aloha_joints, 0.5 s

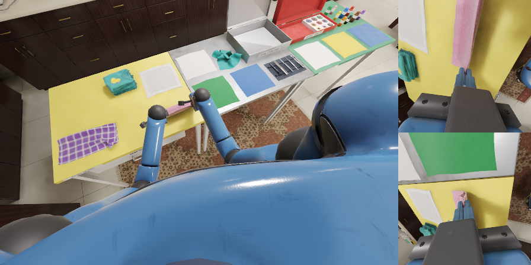R joints -8 8 98 0 -79 91, 567 -147 896, 47 6 -88, -87 -11 -48, 4. L joints -24 9 97 -14 -82 -60, 541 59 896, 48 6 -88, -87 -10 -48, 4. Torso joints 718. Base. Camera 62 -19 1625, 40 -13 -91, -31 -95 0
[-0.427, 0.154, 1.697, -0.248, -1.431, -1.044, 0.04, -0.140, 0.137, 1.719, -0.007, -1.372, 1.585, 0.05, 0.718, 0.000, 0.000, 0.000]

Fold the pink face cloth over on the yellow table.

[-0.522, -0.006, 1.740, -0.381, -1.233, -0.895, 0.01, -0.142, -0.057, 1.792, -0.012, -1.110, 1.589, 0.00, 0.718, 0.000, 0.000, 0.000]
